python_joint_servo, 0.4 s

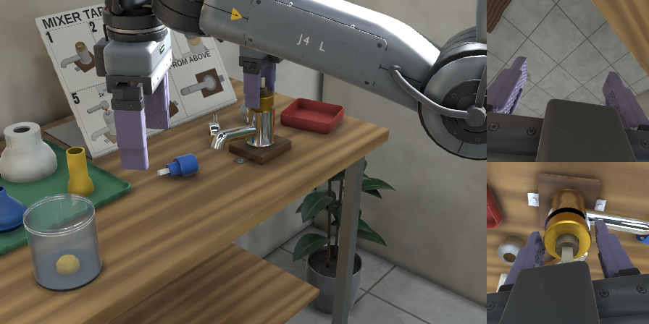R joints -5 29 6 83 -74 -60 -95, 343 -411 975, 0 0 -100, 32 95 0, 63. L joints 4 -2 -18 105 -3 -109 20, 426 114 1134, 0 0 -100, 0 -100 0, 94. Torso joints 745. Base. Camera 238 740 1453, 11 -87 -48, -99 -12 0
right.servo_j([-0.084, 0.505, 0.109, 1.442, -1.286, -1.039, -1.651])
right.gripper.move(0.063)
left.servo_j([0.069, -0.039, -0.308, 1.832, -0.048, -1.910, 0.356])
left.gripper.move(0.094)
torso.move(0.745)
base.move(0.000, 0.000, 0.000)

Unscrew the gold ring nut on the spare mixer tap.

right.servo_j([-0.087, 0.357, 0.292, 1.440, -1.284, -1.189, -1.225])
left.servo_j([0.070, -0.039, -0.308, 1.833, -0.048, -1.912, 0.356])
